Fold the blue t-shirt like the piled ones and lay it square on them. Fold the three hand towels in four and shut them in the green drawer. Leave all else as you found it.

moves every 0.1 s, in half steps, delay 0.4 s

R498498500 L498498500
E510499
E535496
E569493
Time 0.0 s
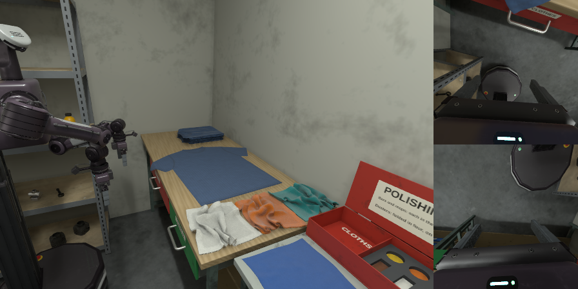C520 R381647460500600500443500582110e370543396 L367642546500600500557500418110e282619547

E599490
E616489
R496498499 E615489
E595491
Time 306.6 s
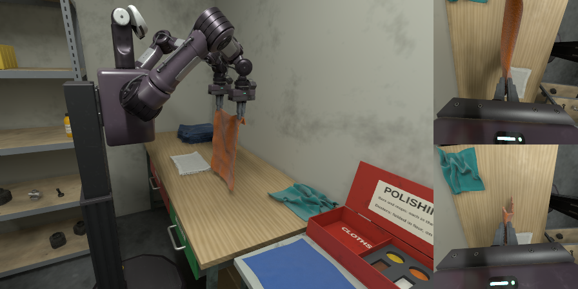C520 R530561493501600501410502456004e497481423 L507561539502600501411503455004e432479560

R525502512 L525500512502500496500
R525502512502500496500 L524502514502498496500
R527502513 L526504515502498496500
R527504513502500496500e502506532 L526504515502500496500
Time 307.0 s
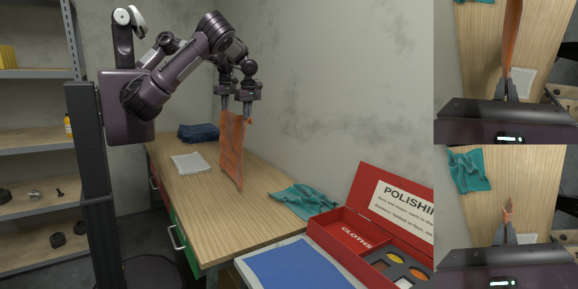C520 R537561496504600502410504456004e497482428 L514561543504600502410504456004e436481558

R523506511 L523506513
R519506511502498496500 L519508511502500496500
R513508506 L514506509
R507508503502500496500 L507506503
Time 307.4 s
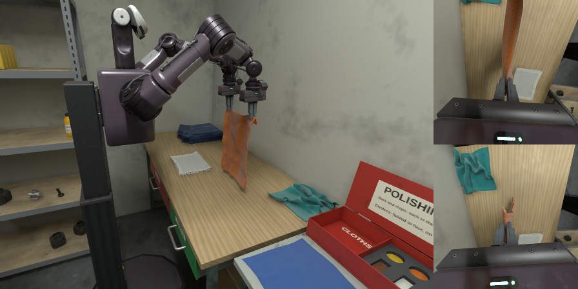C520 R544562499506600503410506456004e498483432 L521562546506600503411507455004e440483555

R500510500 L500510500502500496500
R495510497 L495512497e501504503
R487514496501500498500 L487514496e500502504
R481516493 L481516493
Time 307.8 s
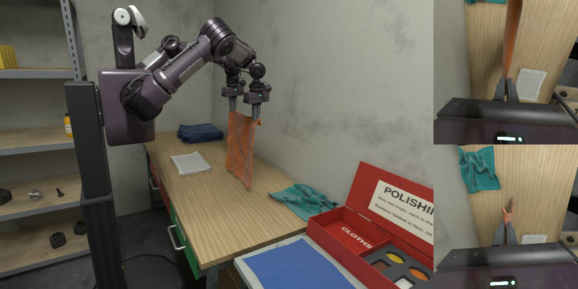C520 R548564501507600504411508455004e499484436 L525564548507600504411508456004e443485554

R478518490501500498500 L478518490
R478518490 L477520489501500498500
R477518489501500498500 L476520491
R475518488 L474518490499500497500
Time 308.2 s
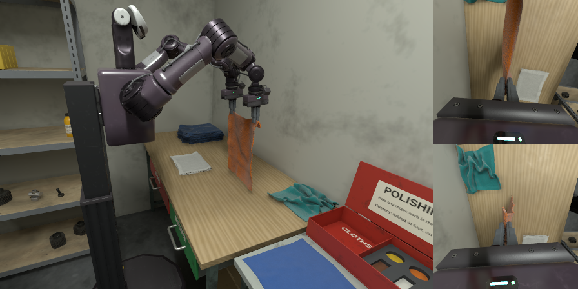C520 R547567501508600504411509456004e500485434 L524567548508600505411510456004e442485555

R472518489502500496500 L470518488500498496500
R469520487 L469520485502498496500
R466520483502500496500 L466520483
R464522483 L464522483501500498500
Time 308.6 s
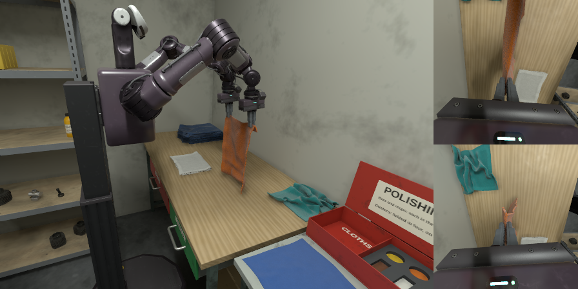C520 R543571499509599505411510456004e501486430 L519571546509599505411510456004e440486559

R464522483501500498500 L464522483502500496500
R464524483501500498500e501504485 L463524484e492502512
R463526484 L463526484501500498500
R463528484502500496500 L465528485
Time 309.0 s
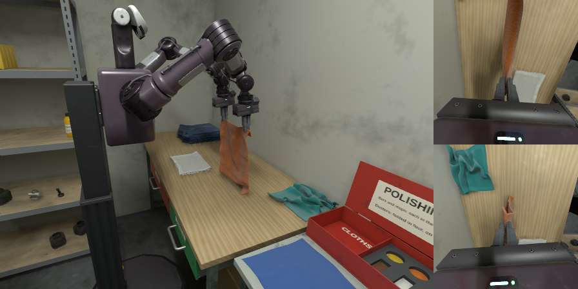C520 R536576496511599506411513456004e502487424 L513576542511599506411512456004e437486564

R464532483 L463532484501500498500
R464534483 L464534483
R464536483501500498500 L464536483502500496500
R463538484 L464538483
